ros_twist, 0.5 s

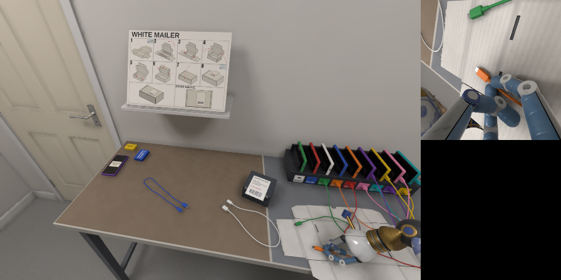R 390 -184 18, 11 55 -83, -17 -81 -56, 12, tips 0 28 100, 7 4 144, -6 3 143. Base. Camera 26 165 719, 79 13 -60, 17 -99 0

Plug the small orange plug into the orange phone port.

twist: {linear: {x: 0.000, y: 0.000, z: 0.012}, angular: {x: 0.00, y: 0.00, z: 0.00}}
gripper: {position: 0.000}
thumb: {thumb_x: 0.000, thumb_y: 0.000, thumb_z: 0.000}
index: {index_x: 0.000, index_y: 0.000, index_z: 0.000}
middle: {middle_x: 0.000, middle_y: 0.000, middle_z: 0.000}
cmd_vel: {linear: {x: 0.000, y: 0.000}, angular: {z: 0.000}}
